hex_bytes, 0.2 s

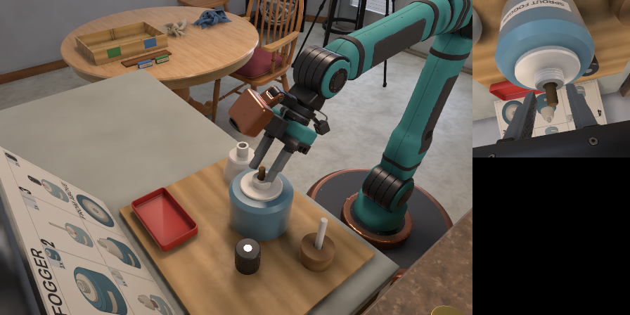R 53 478 542, -48 80 -36, 60 0 -80, 40. Camera 635, 0 63 77, 100 1 0

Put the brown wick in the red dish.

802804802800800800FFF
